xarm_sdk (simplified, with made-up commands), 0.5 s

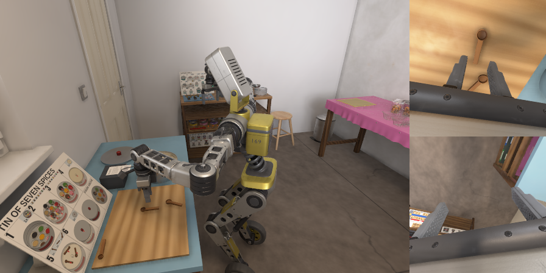R 330 -340 1077, 0 0 -100, 53 85 0, 110. L 312 463 889, 0 0 -100, 48 -88 0, 36. Base. Camera -204 1027 1508, 36 -83 -43, -92 -38 -4
right.set_servo_cartesian([329.9, -340.0, 1076.9, -180.0, 0.1, 148.3])
right.set_gripper_position(850)
left.set_servo_cartesian([311.6, 463.2, 888.9, 179.9, -0.2, 28.8])
left.set_gripper_position(276)
base.move(0.0, 0.0, 0.0)

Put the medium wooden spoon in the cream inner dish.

right.set_servo_cartesian([329.8, -339.9, 1077.0, -180.0, 0.2, 148.3])
left.set_servo_cartesian([311.5, 460.4, 836.1, 180.2, 0.1, 28.8])
